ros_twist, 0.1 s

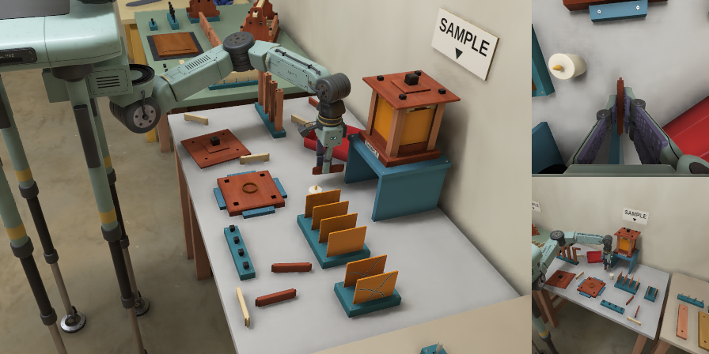R 718 -227 62, 0 0 -100, 9 100 0, 9. Base. Camera 204 -1265 859, 25 77 -59, 95 -30 2

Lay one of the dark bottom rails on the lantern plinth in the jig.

twist: {linear: {x: -0.084, y: 0.020, z: 0.234}, angular: {x: -0.01, y: -0.01, z: 0.04}}
gripper: {position: 0.000}
cmd_vel: {linear: {x: 0.000, y: 0.000}, angular: {z: 0.00}}
